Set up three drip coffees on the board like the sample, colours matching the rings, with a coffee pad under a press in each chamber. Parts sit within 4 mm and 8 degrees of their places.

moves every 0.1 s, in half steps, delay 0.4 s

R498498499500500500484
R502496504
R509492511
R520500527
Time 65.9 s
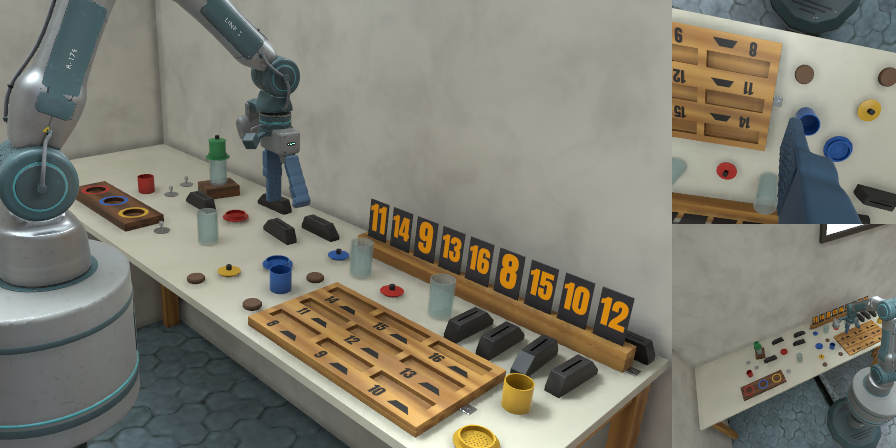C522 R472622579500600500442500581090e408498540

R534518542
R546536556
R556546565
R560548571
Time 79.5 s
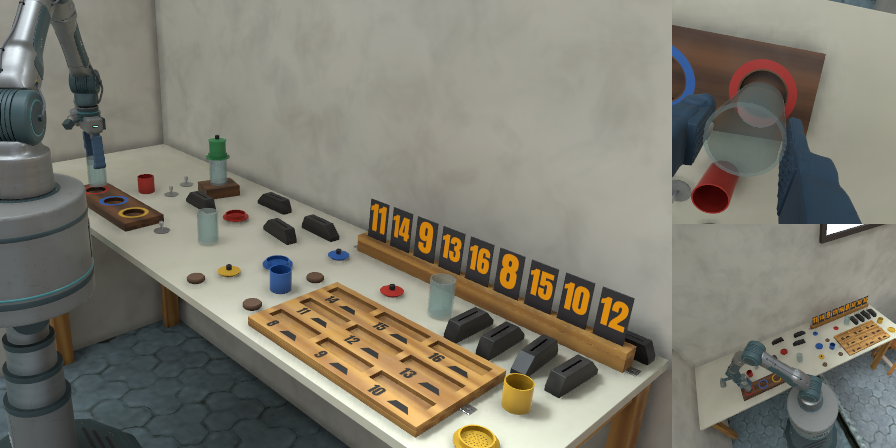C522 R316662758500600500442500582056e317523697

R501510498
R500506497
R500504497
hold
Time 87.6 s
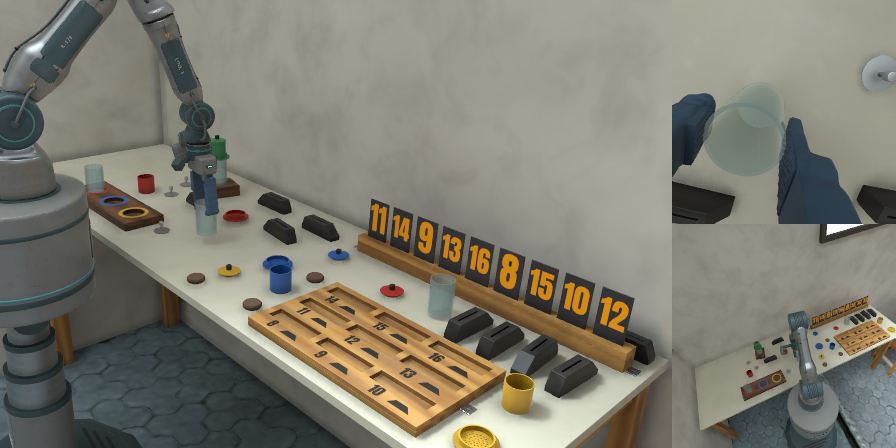C522 R414664675500600500442500582057e375513654

R408488567
R406494566
R406496566
R406496566
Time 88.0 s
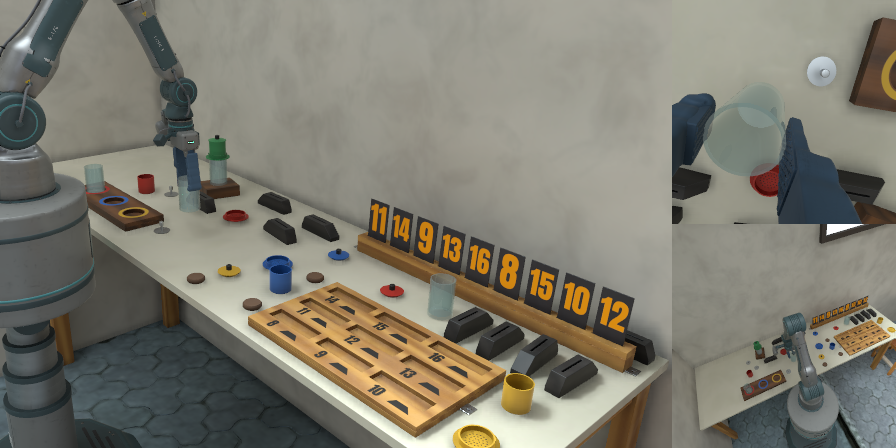C522 R399651686501600500442501582057e360505655

R406494565
R405494567
R405496567
R408498567
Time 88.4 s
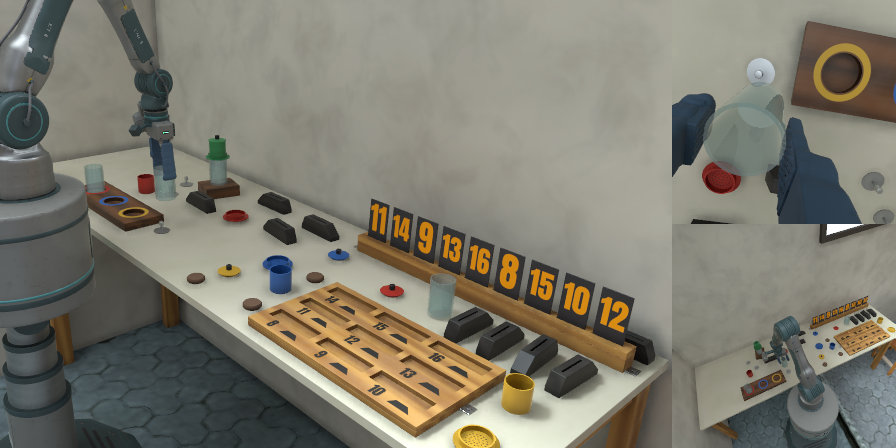C522 R380649700501600499442501582057e349503662

R409500565
R409510565
R414522561
R432540547
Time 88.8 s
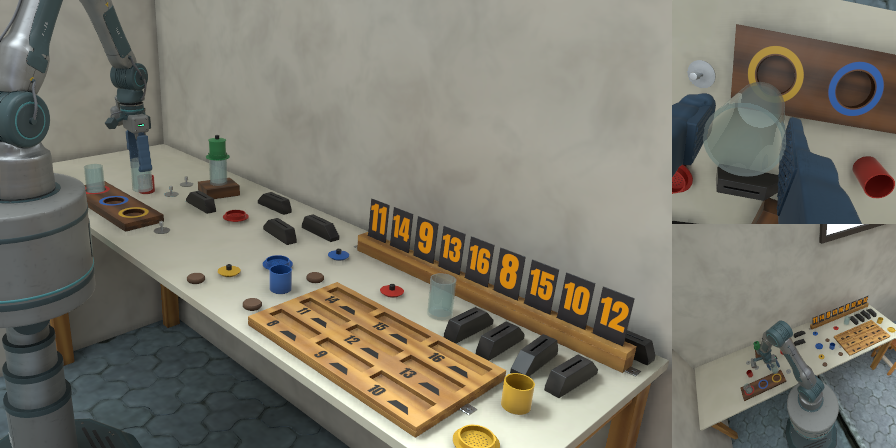C522 R360648715501600499442501582057e339504668

R456550530
R479548515
R493536503
R498516499
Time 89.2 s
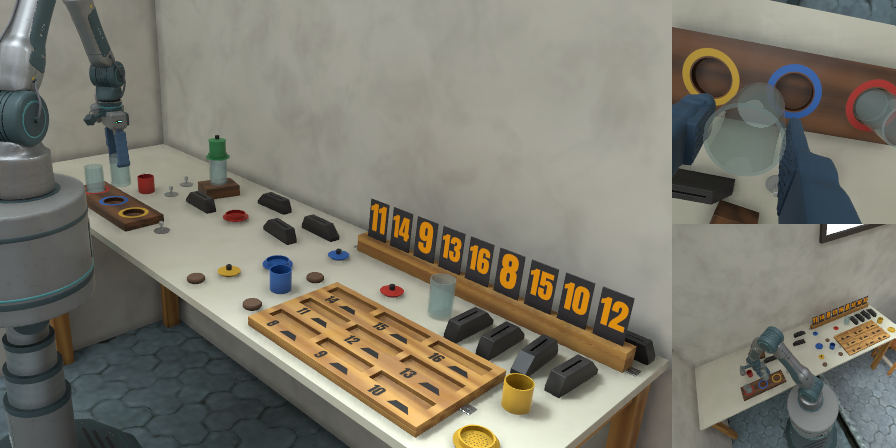C522 R341651729501600499442501582057e330507677

hold
hold
R500498497
R500500497
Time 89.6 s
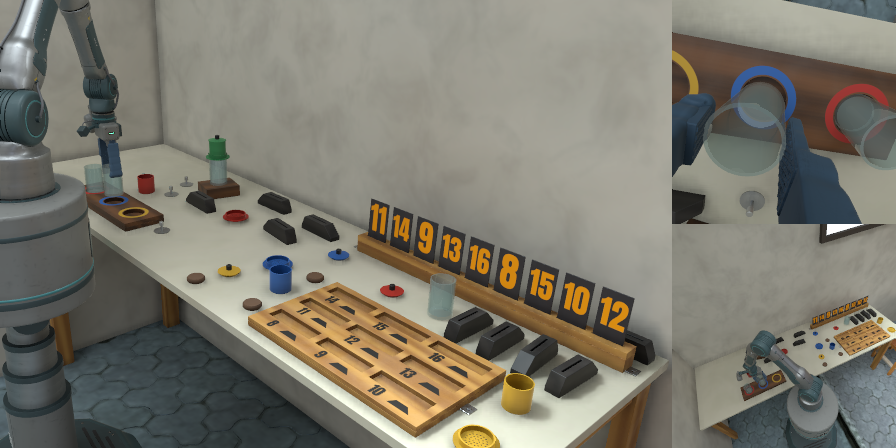C522 R335661733500600500442500582057e328514686

R498506496
R496512495
R498518496
R500518497
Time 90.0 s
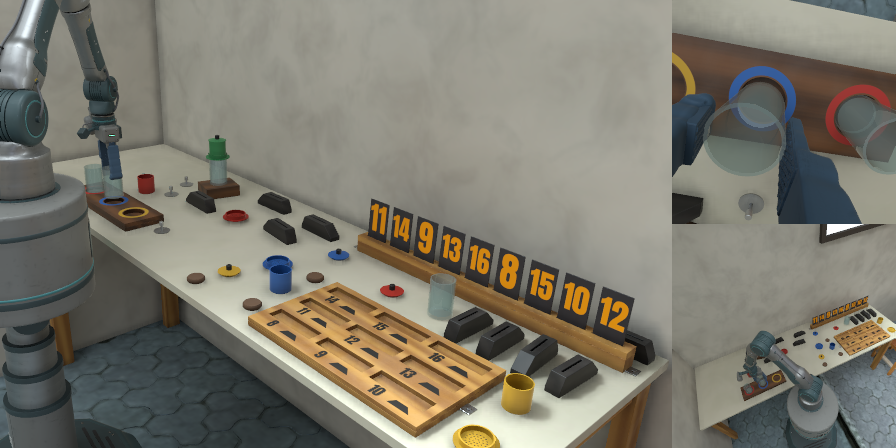C522 R335662733500600500442500582057e328514687

R500514497
R500510497
R500508497
hold
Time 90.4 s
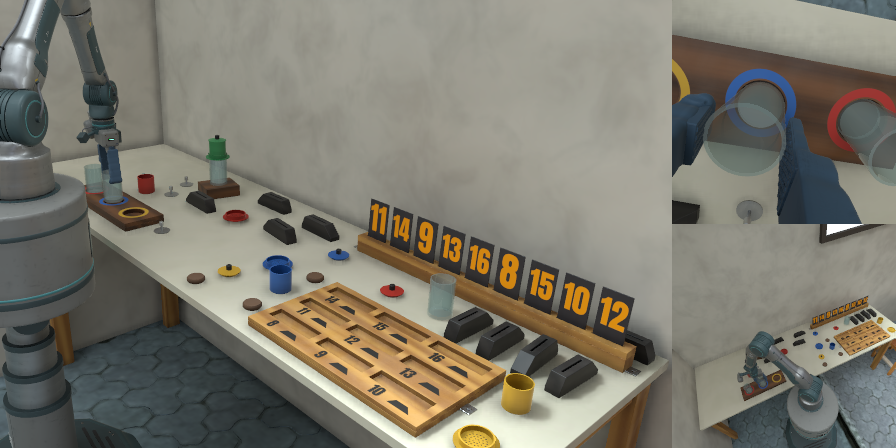C522 R335665733500600500442500582057e328516689

R500500497
hold
R500498497
hold
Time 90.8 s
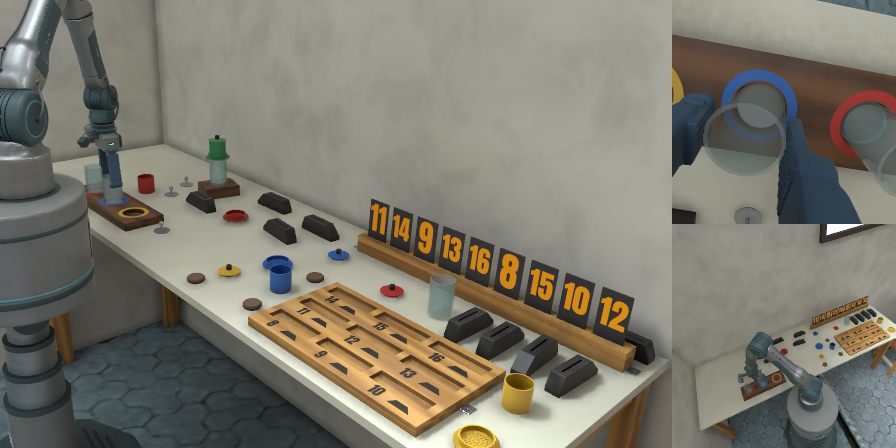C522 R335668733500600500442500582057e329518691

R500498497500500500513
hold
hold
hold
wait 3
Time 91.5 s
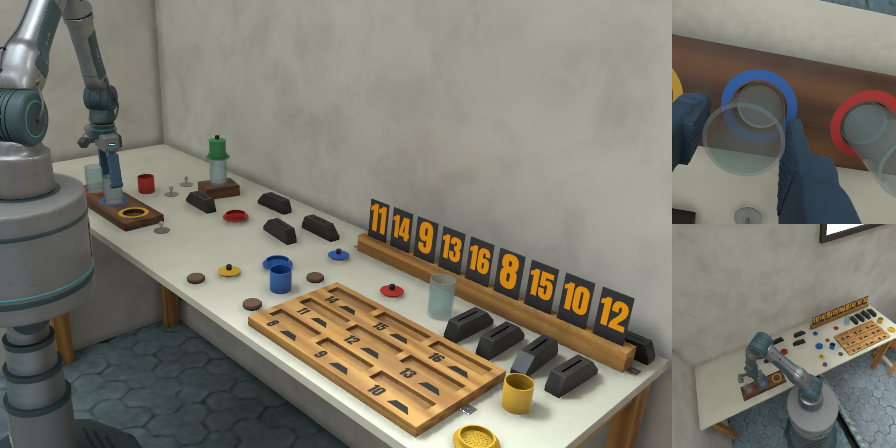C522 R335668733500600500442500582068e329518691

hold
R501498496
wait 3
R497482500500500500504
R495466504
R495450504
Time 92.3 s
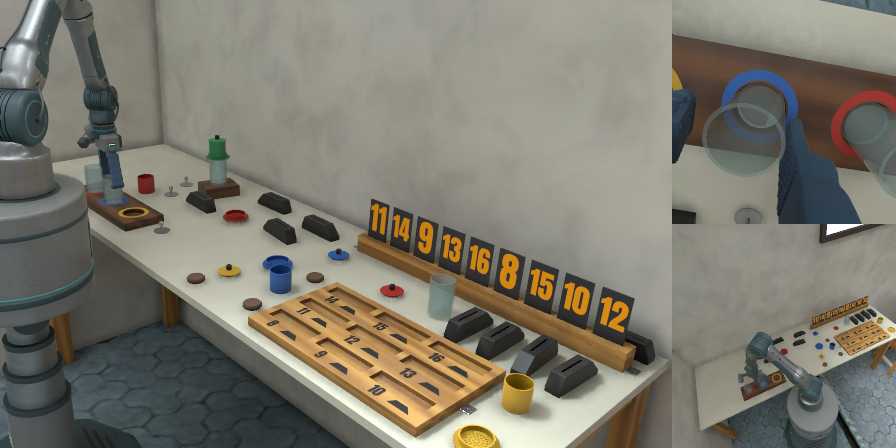C522 R335668733500600500442500582070e329518691

R503442500
R530444492502496501500
R559456486502492501500
R586482481503490502500
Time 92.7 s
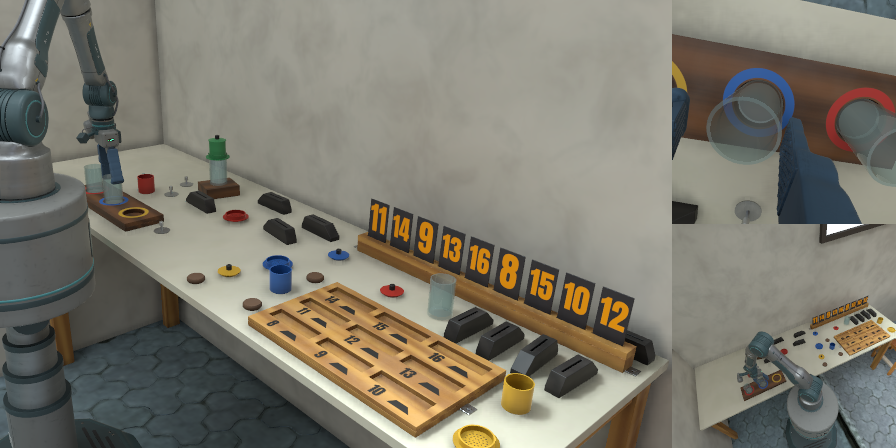C522 R334664734500600500442500582074e328516689

R598504479503488502500
R604516477503488502500
R603518478503488500500
R602518476503488500500
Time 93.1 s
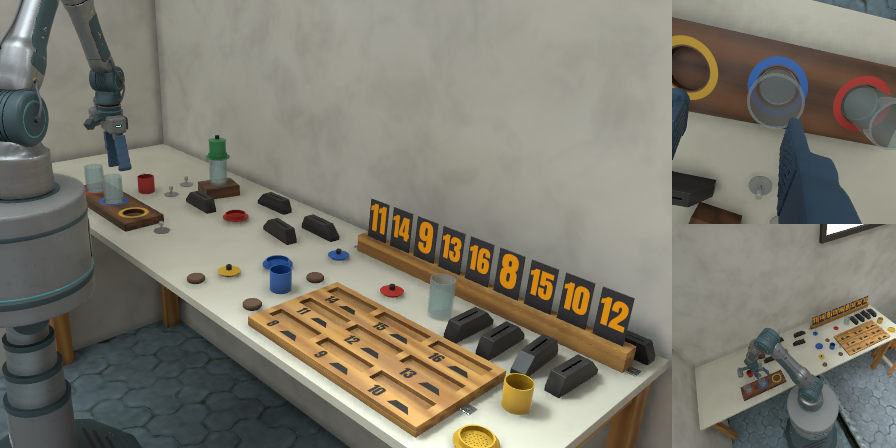C522 R343654732499600501439499579074e331510681

R601518477501488501500
R602518478501488501500
R603518477503488500500
R602518478503488500500
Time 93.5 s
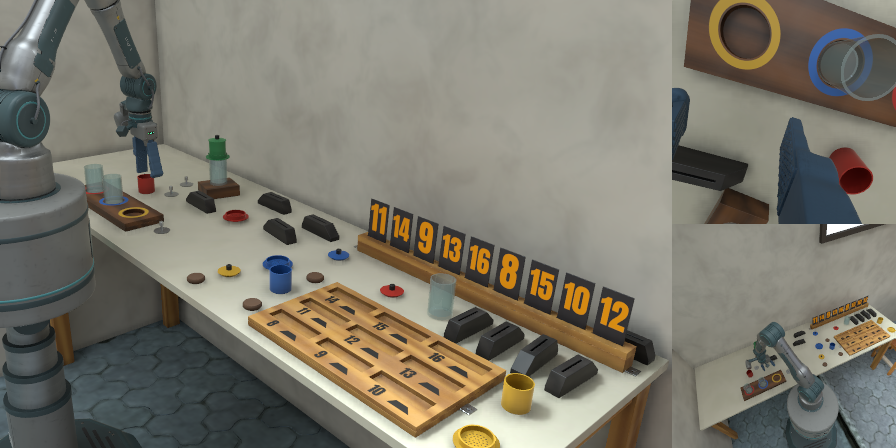C522 R362657728497600503433496574074e344512680

R602518477504488502500
R602518478503486503500
R602518477501488502500
R601520478501488502500
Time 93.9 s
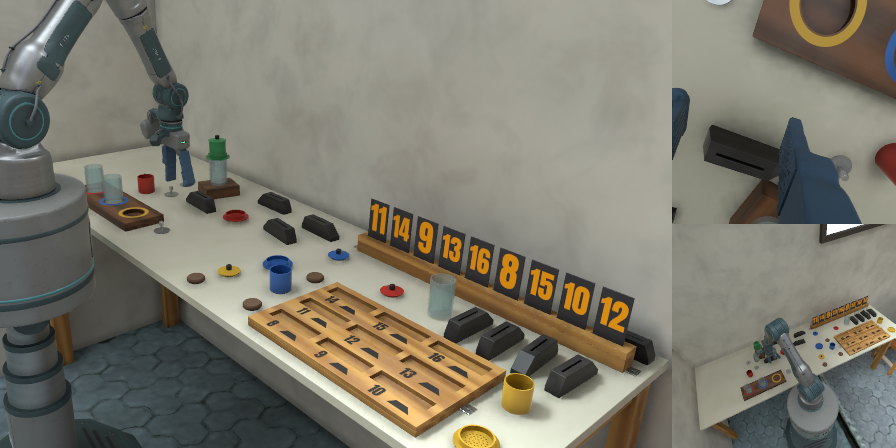C522 R387662723494600505426493567074e358517678

R598524478503488500500
R579530482503488500500
R558536485501488502500
R531536493501490502500
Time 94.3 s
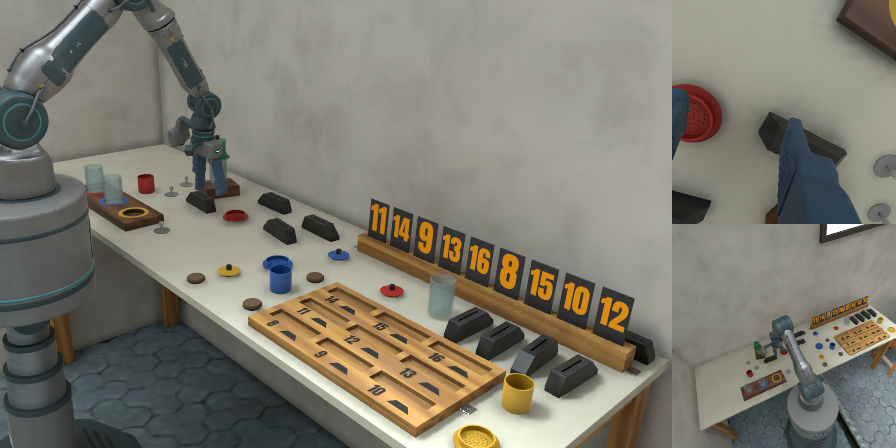C522 R409666719491599506420489559074e372524676

R512528497503492501500
R500514500
hold
hold
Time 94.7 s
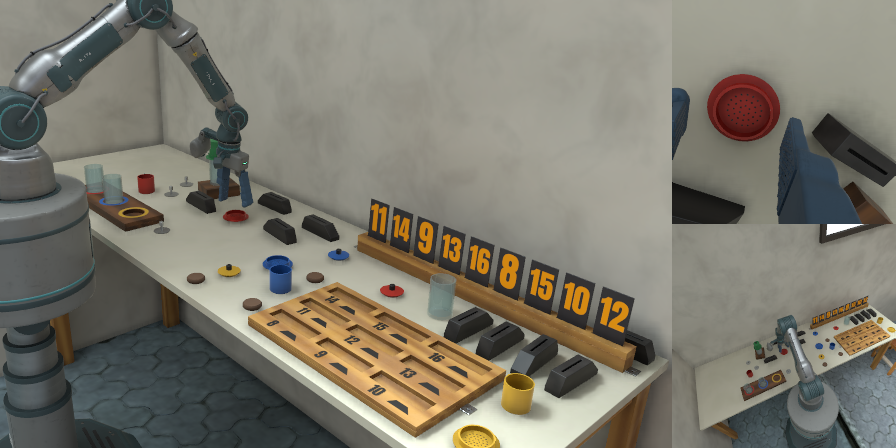C522 R425674716488599507415486551074e384534675

hold
hold
hold
hold
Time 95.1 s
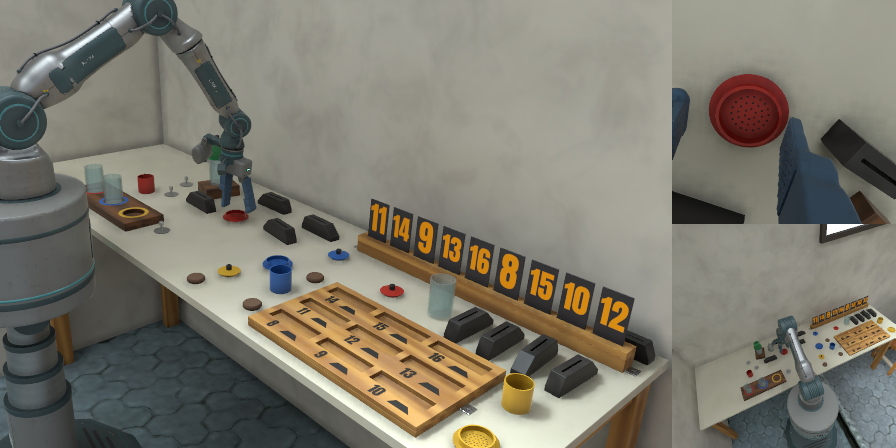C522 R425677716488599507414486549074e387537675

R497498499
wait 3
R497504499
R497514499
R497520499
R499518498
R499514498
R499510498
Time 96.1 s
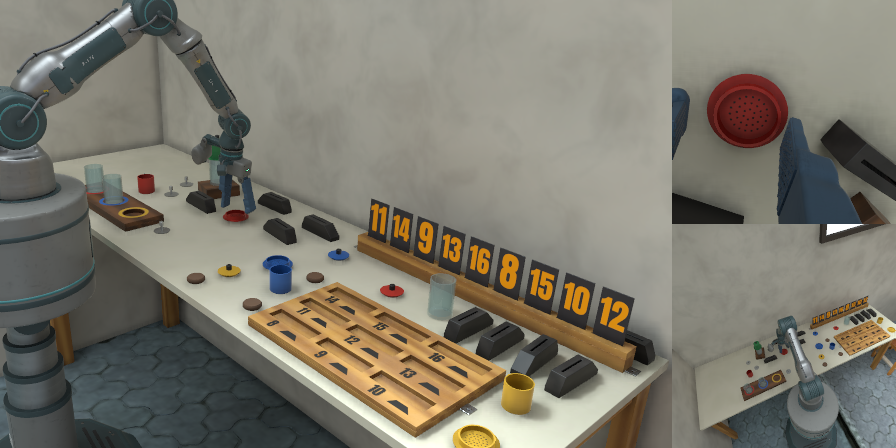C522 R425678716488599507414486549074e387537675

hold
hold
hold
R497498499500500500482
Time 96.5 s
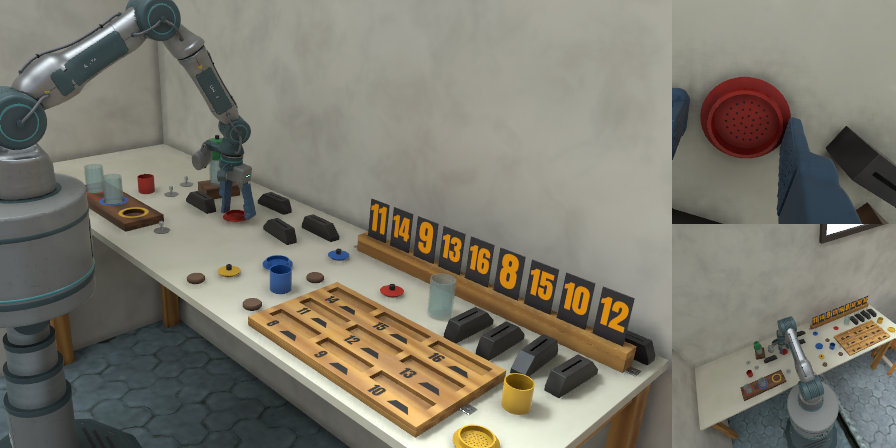C522 R425682716488599507414486549074e388540677

hold
hold
hold
hold
hold
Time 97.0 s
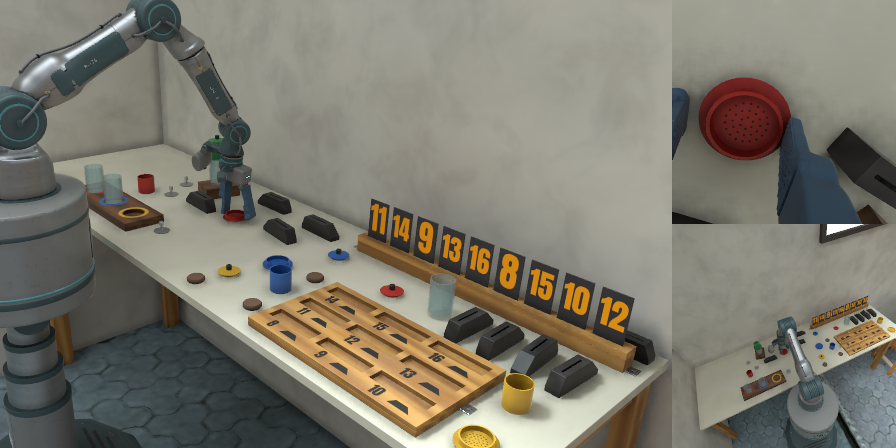C522 R425682716488599507414486549073e389541677

R499498498500500500497
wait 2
R499486498
R499472498
R493452500
R485440502
R464428510
R442426517
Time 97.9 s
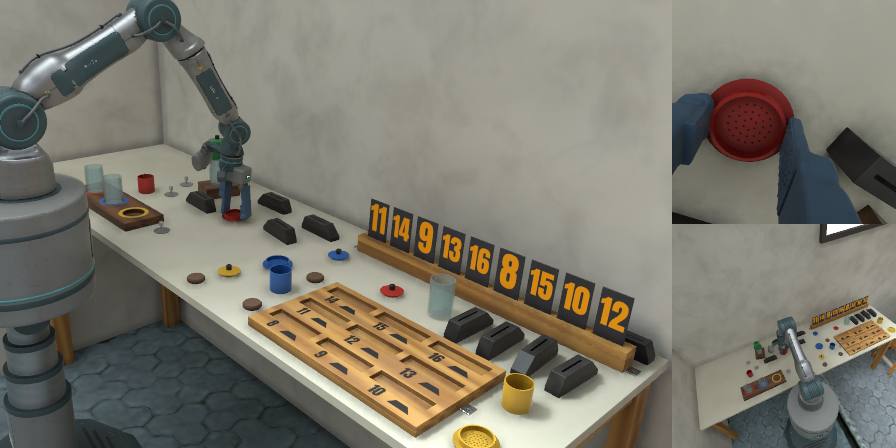C522 R425682716488599507414486549058e388540677

R421434525
R407450529
R400466531
R398476532
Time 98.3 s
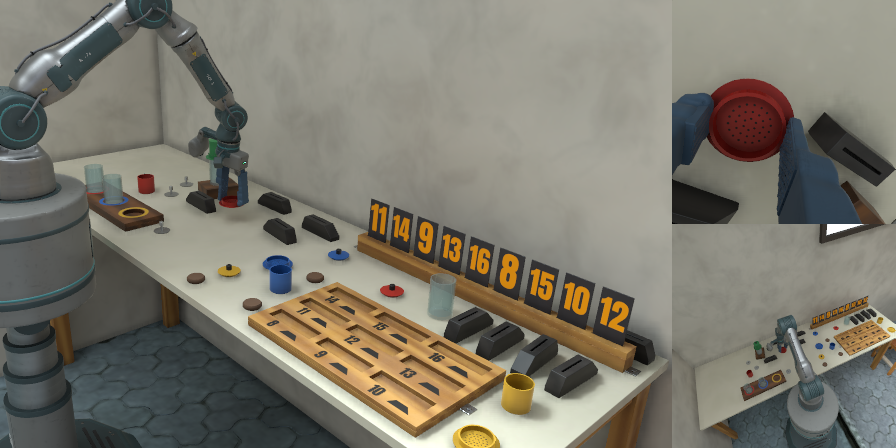C522 R421670717488599507414486549058e383532674

R398480532
R398482532
R398484532
R398484532
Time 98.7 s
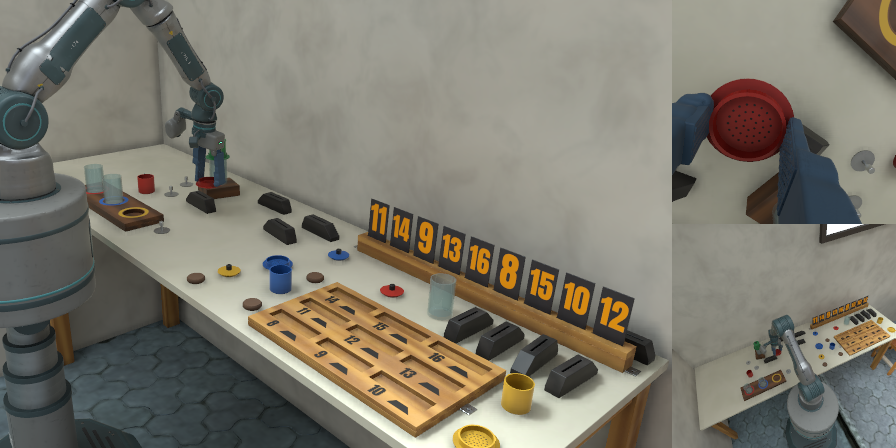C522 R403659723488599507414486549058e369521675

R398482532
R395482532
R397482531
R398484532
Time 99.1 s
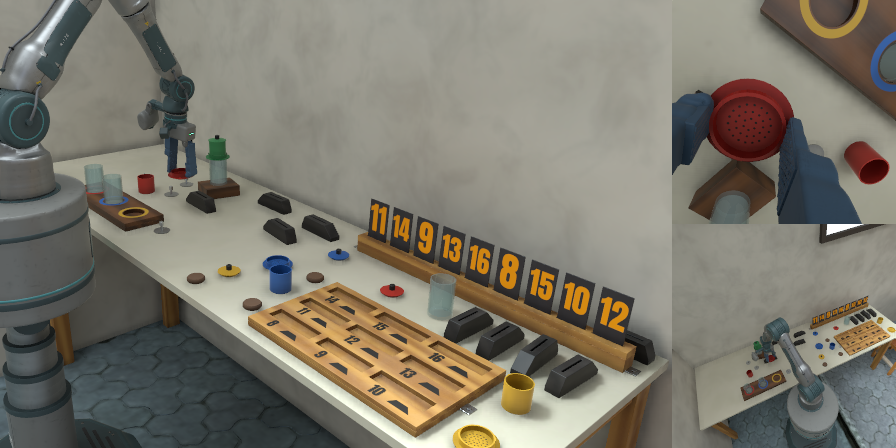C522 R381656731489599507414487549058e357516678

R398484532
R398482532
R397482531
R397484531
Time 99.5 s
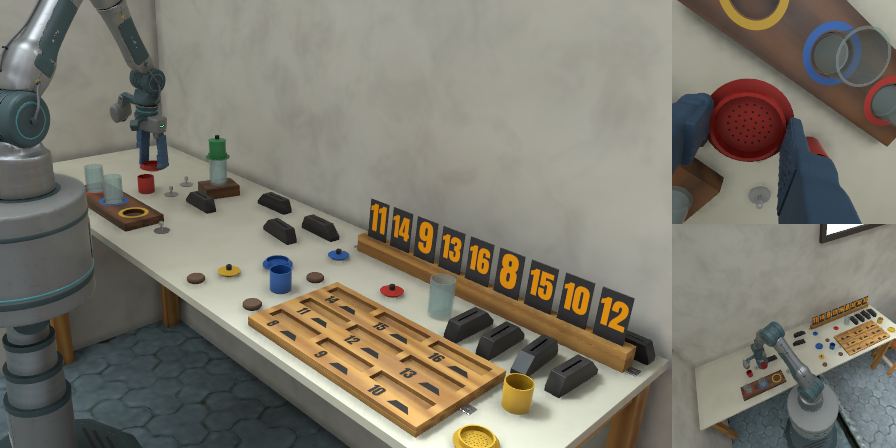C522 R359653738489599507414487549058e344513681

R398484532
R401488533
R415502526
R434516519
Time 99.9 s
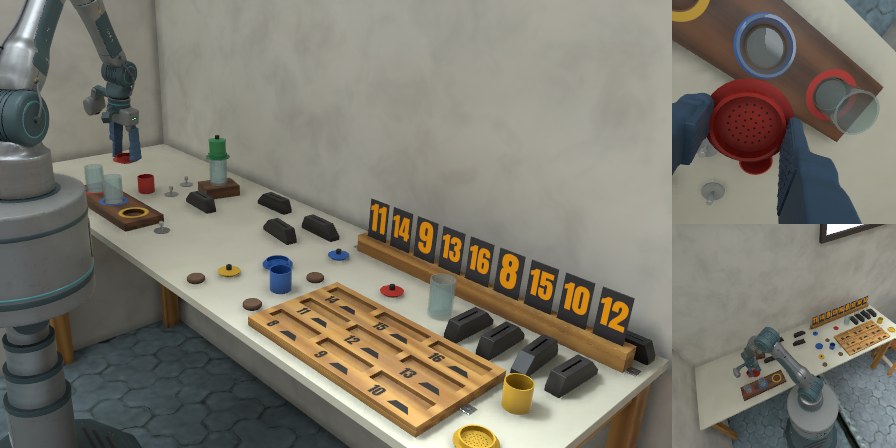C522 R337650746489599507414487549058e332511683

R461524510
R483524503
R497514499
R501504497
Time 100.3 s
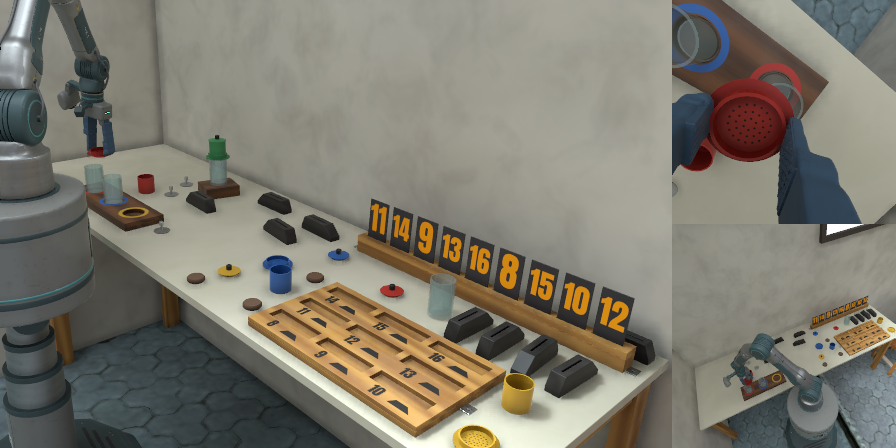C522 R317648753489599507414487549058e322513685

hold
hold
hold
hold
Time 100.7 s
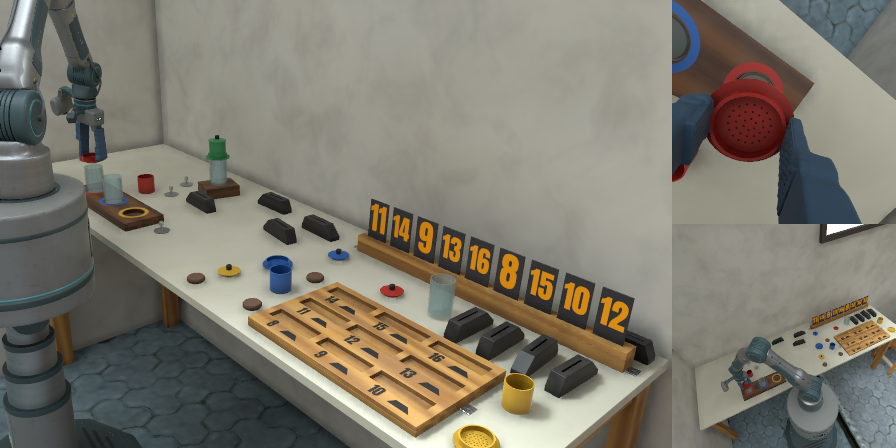C522 R311654754488599507414487549058e319516689

R501496494
hold
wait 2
R497508499
R497516499
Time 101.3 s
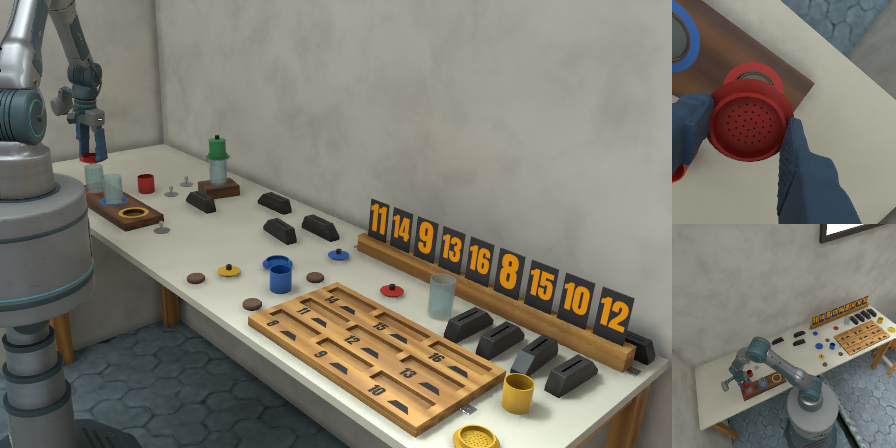C522 R312654754488599507414486549058e319516689

R497520499
R499518498
R498512497
R499506498
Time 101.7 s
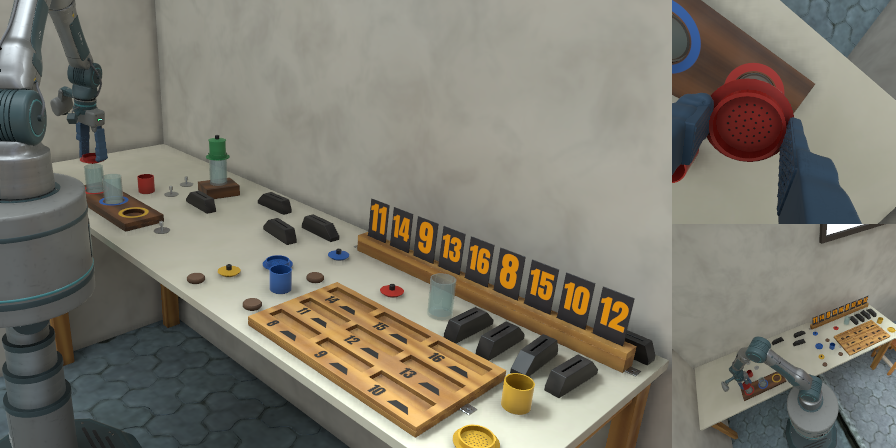C522 R311654754488599507414486549058e319516690

hold
R501500497
hold
hold
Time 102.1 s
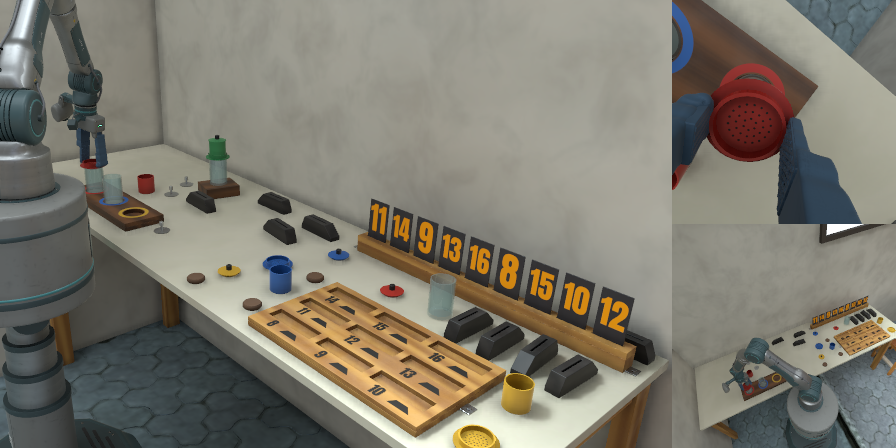C522 R311658754488599507414486549058e319518692

hold
R498498497500500500512
hold
hold
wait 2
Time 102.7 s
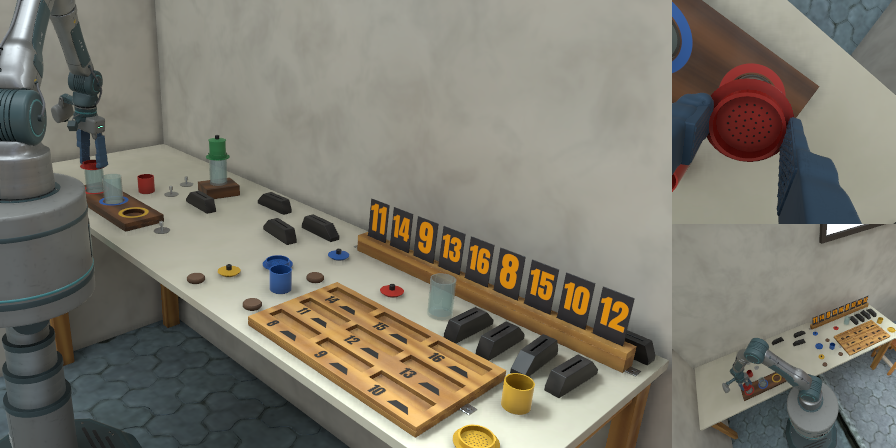C522 R311659754488599507414486549058e319519693

hold
R497476499
R499454503500502500497
R521446511499510498500
R548456520498520497500
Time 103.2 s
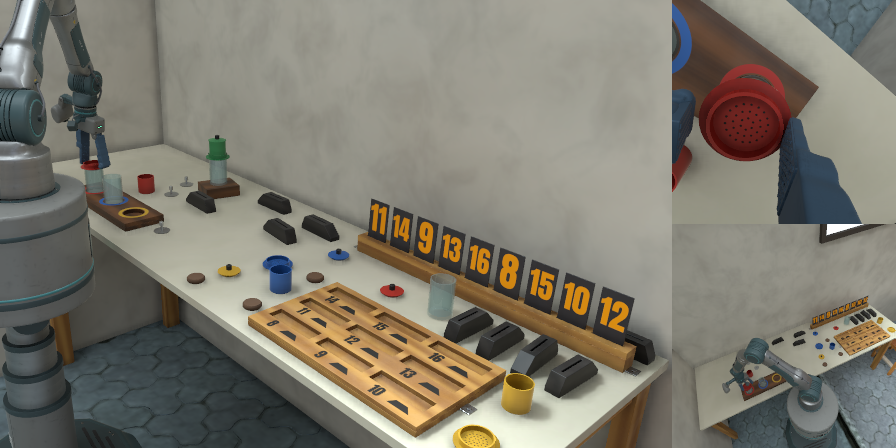C522 R311659754488599507414486549070e319519693

R577480533498528497500
R592502539496532495500
R598514542495534494500
R597520542495536494500
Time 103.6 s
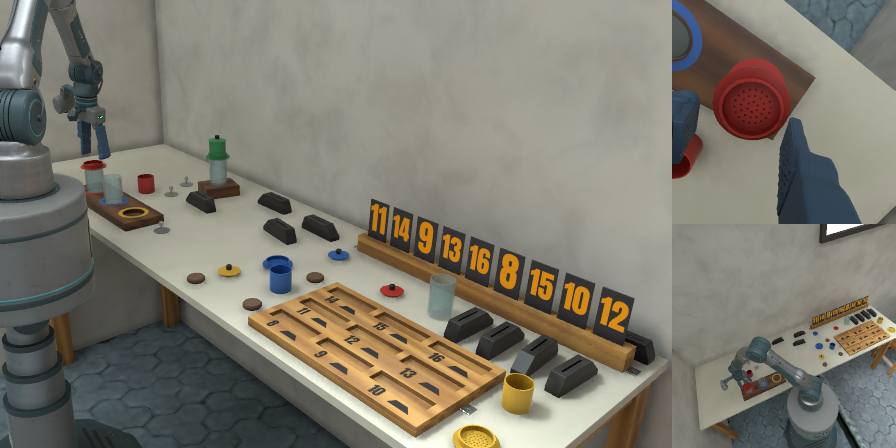C522 R314651756489599507417487554067e320516689

R592530540496536496500
R585542536497536495500
R564554525495536494500
R539558514494534494500
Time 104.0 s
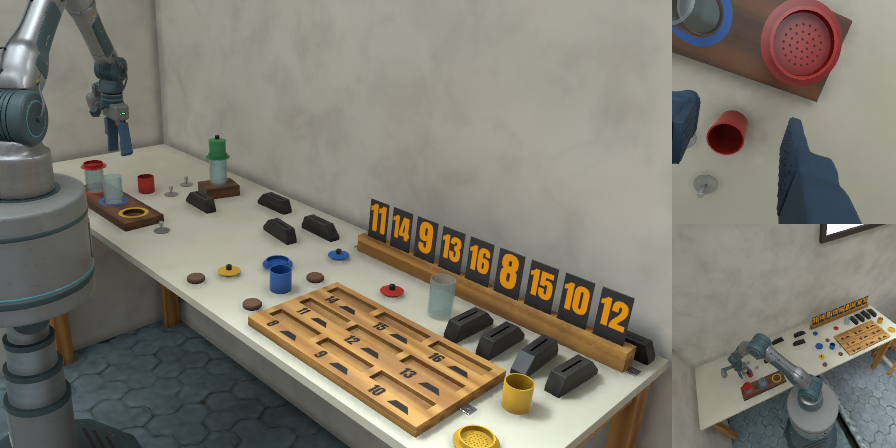C522 R333652765494600505431492572067e327520693

R518548505496528495500
R506532501499522497500
R501516498501512498500
hold
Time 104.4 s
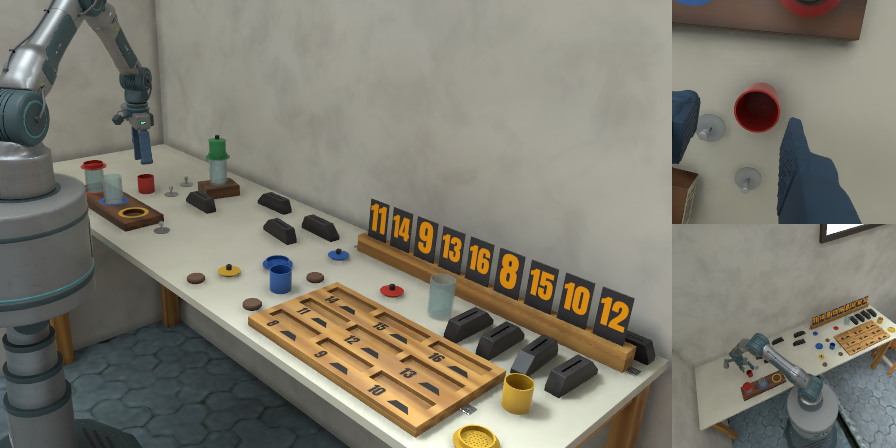C522 R349662772498600501453498588067e336531702

hold
hold
hold
R497504497
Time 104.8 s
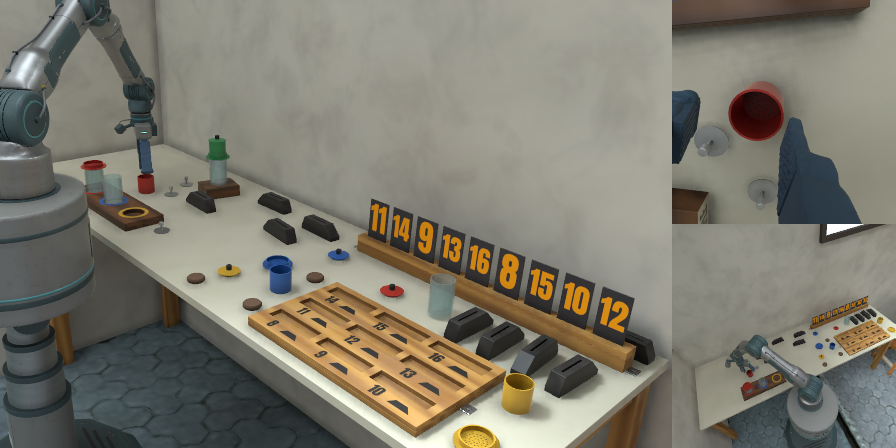C522 R351669773500600500465500594067e337537706

R497514497
R497534497
R499546497
R499544497
R501530498
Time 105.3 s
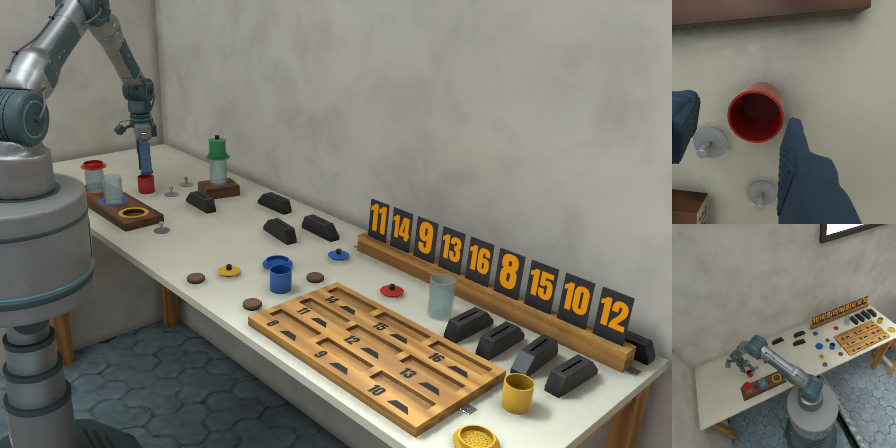C522 R351670773500600500465500594067e337537706

R499514497
hold
hold
hold
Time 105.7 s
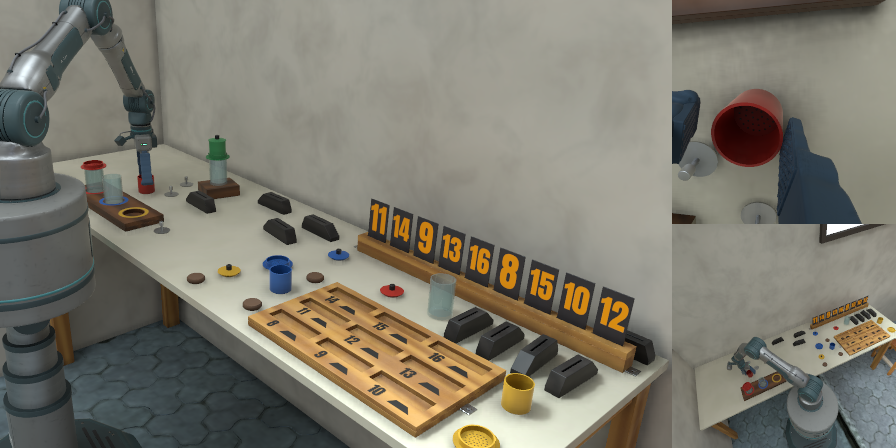C522 R351679773500600500465500594067e337543709

R501496498500500500482
hold
hold
hold
hold
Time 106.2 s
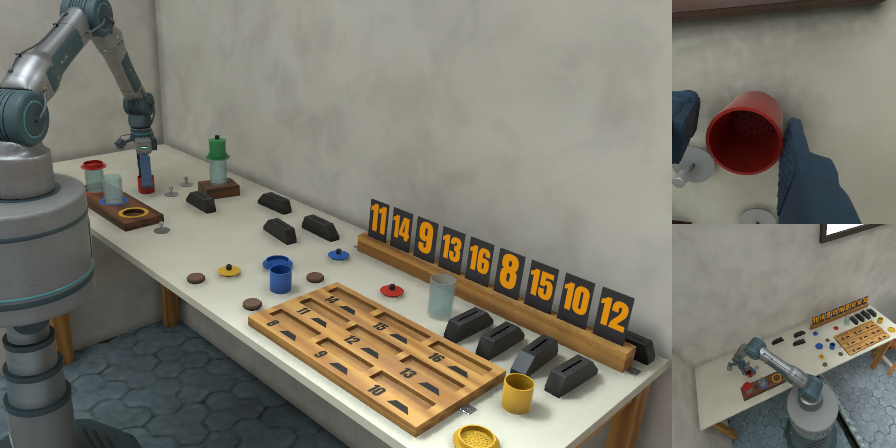C522 R350680773500600500465500594067e337544710

hold
R499486497500500500496
R499472497
R500454496
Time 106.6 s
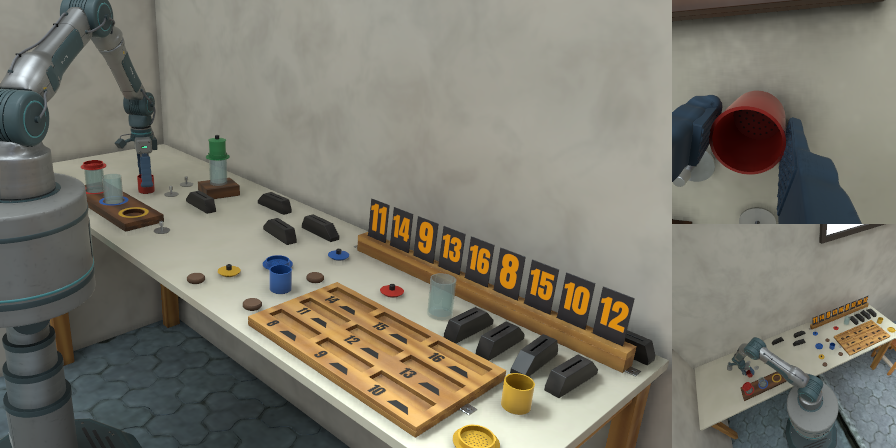C522 R351680773500600500465500594052e338544710

R496438494
R488418491
R479404488
R464404482
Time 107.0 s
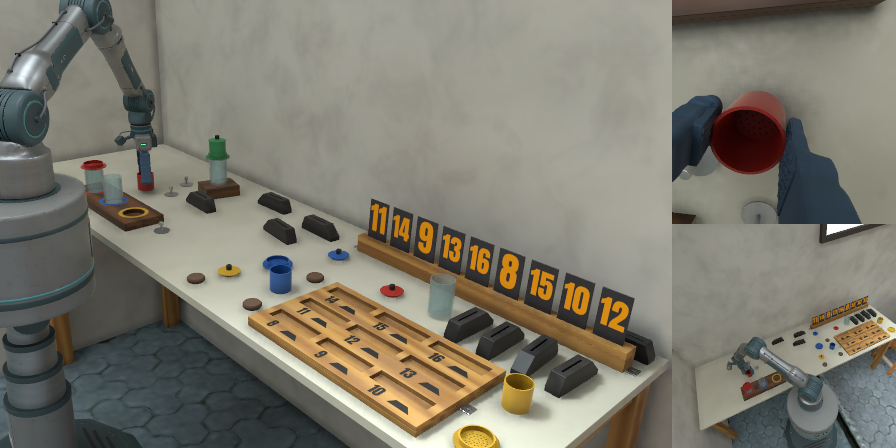C522 R351677773500600500465500594052e337543709

R449414472
R431430463
R417448458
R410462455
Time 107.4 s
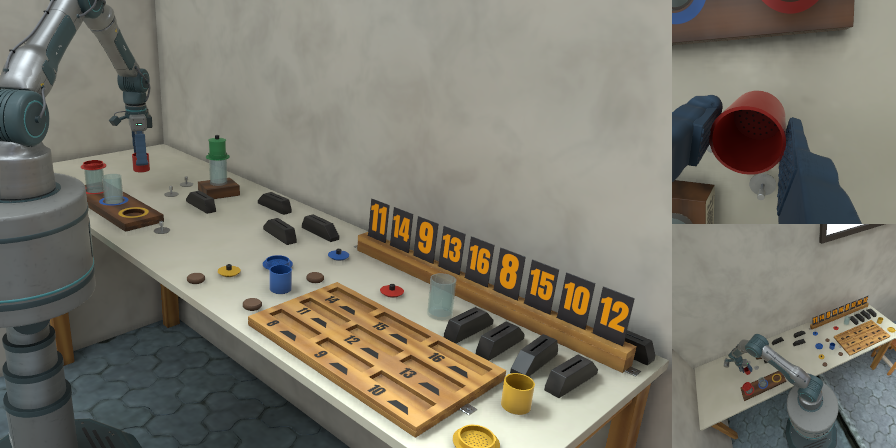C522 R347659771500600501465500594052e335532702

R410472455
R421488460
R437506468
R463520480
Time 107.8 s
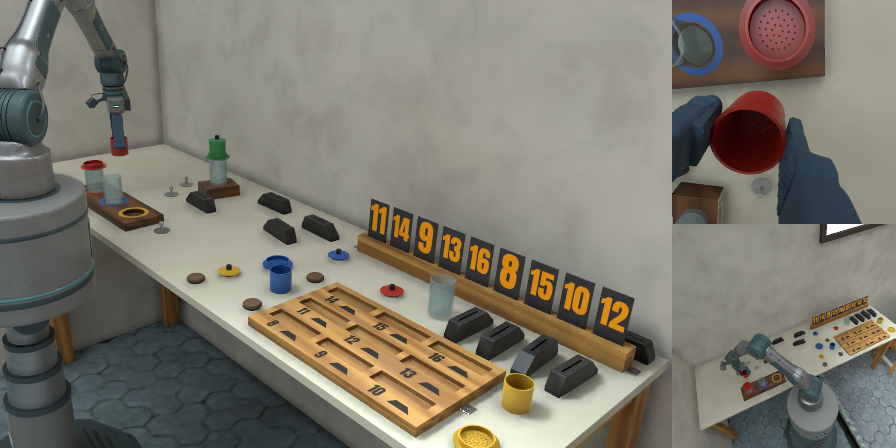C522 R332646764500600500465500594052e327519693

R486524491
R498514495
hold
R499496497
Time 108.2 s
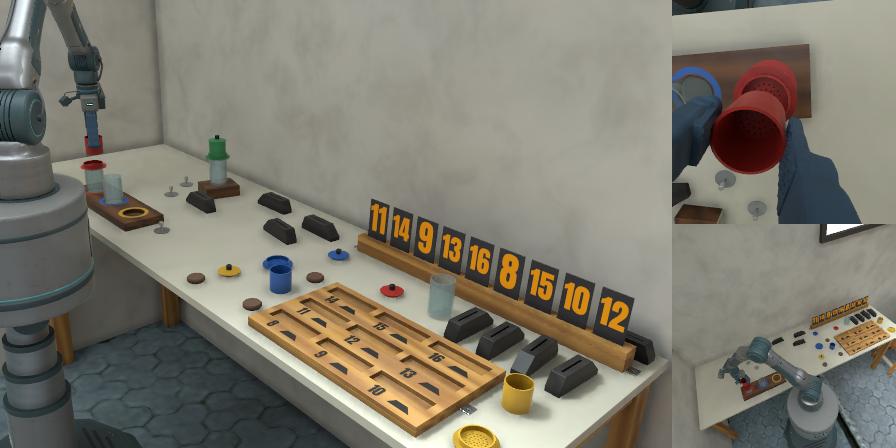C522 R318645757501600500465500594052e318514688

hold
hold
R500506500
R497514501
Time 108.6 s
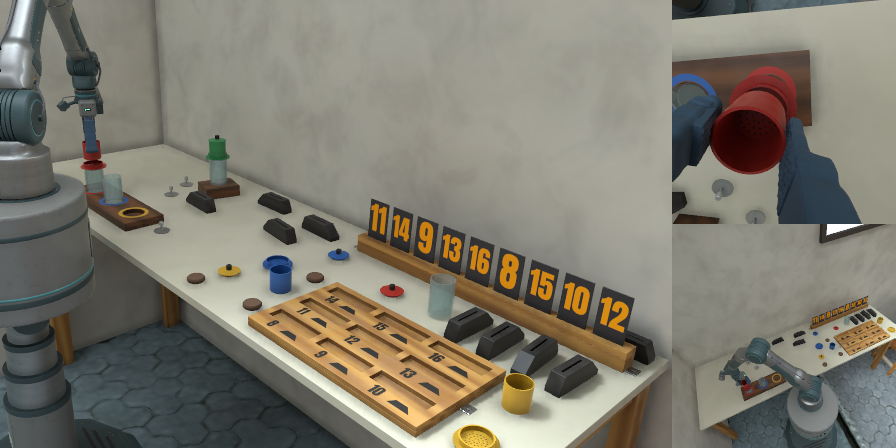C522 R316648756500600500465500594052e318516689

R497518501
R499516497
R501514496
R501510498
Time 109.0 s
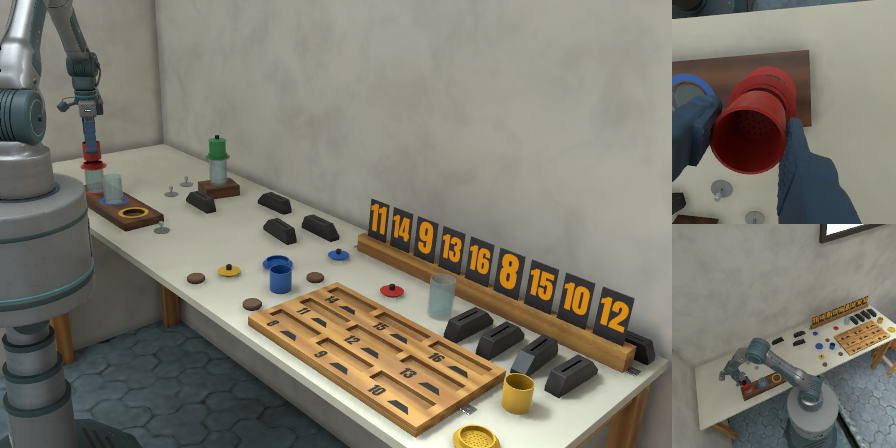C522 R316649756500600500465500594052e318516689

R499506497
R499502497
hold
hold
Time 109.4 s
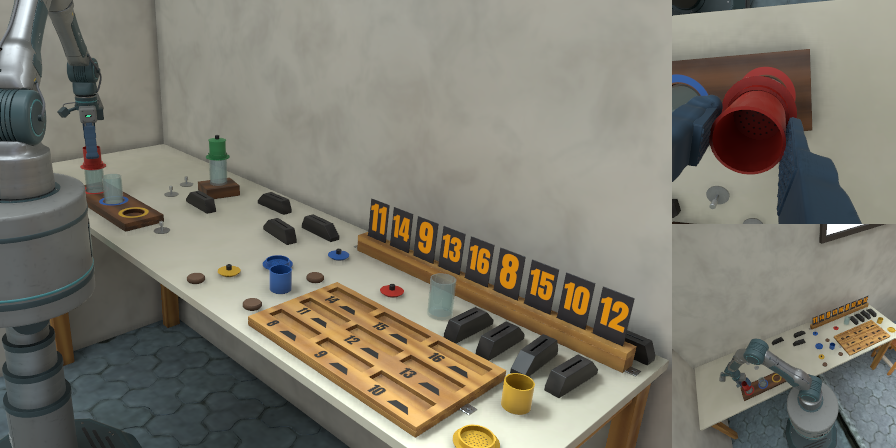C522 R316653756500600500465500594052e317518692

R499498497500500500514
hold
hold
hold
hold
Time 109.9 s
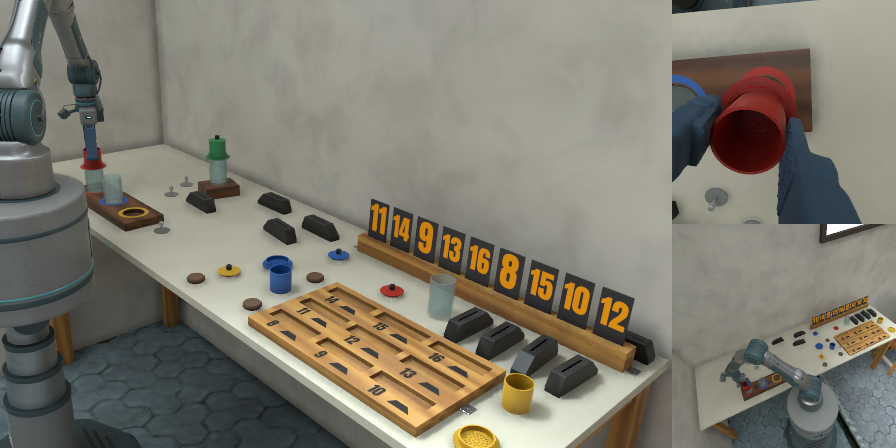C522 R316654757500600500465500594052e317519693

hold
R499482502500500500508
R498466506
R497448503
R501440496
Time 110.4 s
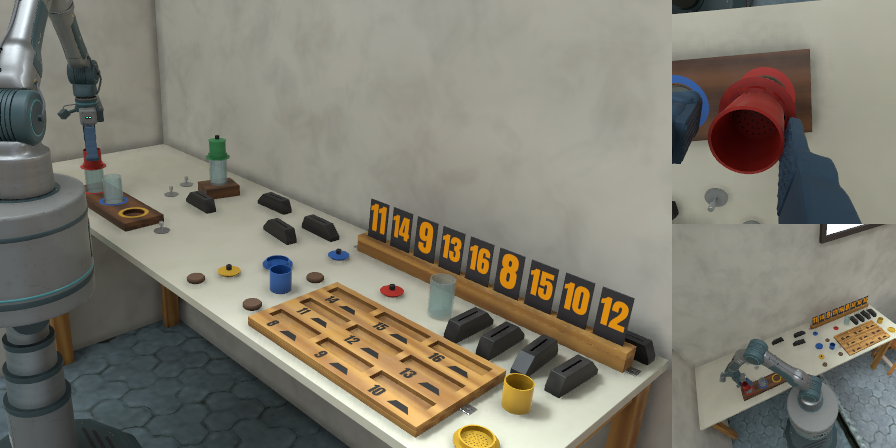C522 R316654757500600500465500594066e317519693

R525444480
R552456460502500501500
R571478442
R581500432502500501500
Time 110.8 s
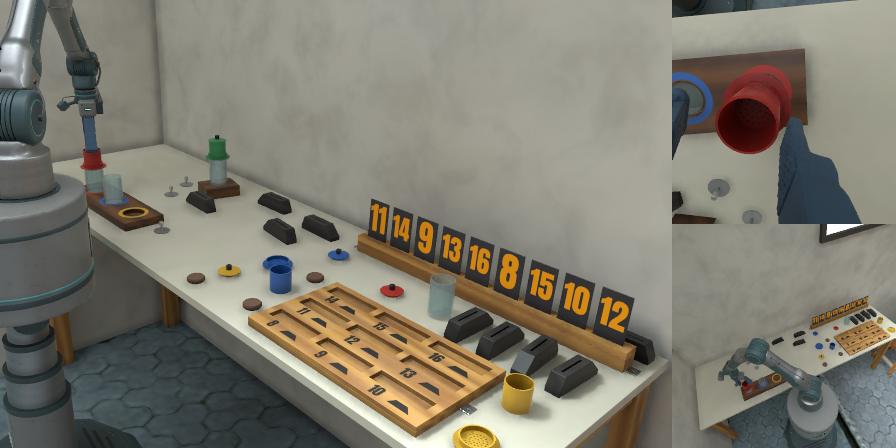C522 R315647758500600500465500594074e317517690

R586514430
R588516431503500499500
R585516432
R586516430
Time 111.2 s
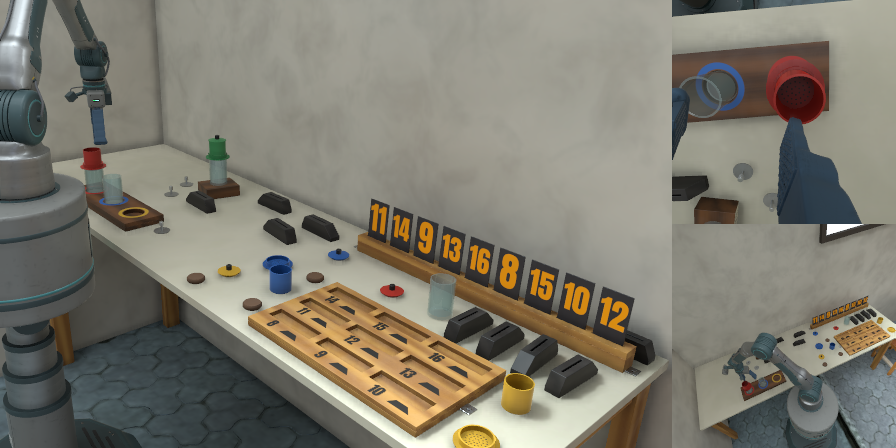C522 R327640749499600501465499594074e322509681

R586516430500502500500
R588516430
R587516432503500499500
R586516431
